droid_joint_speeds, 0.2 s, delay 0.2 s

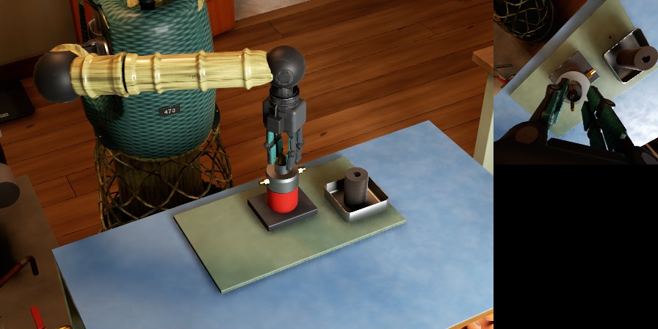R joints 120 11 82 81 -60 -93 -62, 721 150 1038, -1 0 -100, 76 65 -1, 34. Torso joints 421. Camera 2065 -343 2171, -74 22 -63, 31 95 -3

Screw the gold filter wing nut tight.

[0.00, 0.00, 0.01, 0.01, -0.01, 0.00, -0.04, 0.70, -0.001]
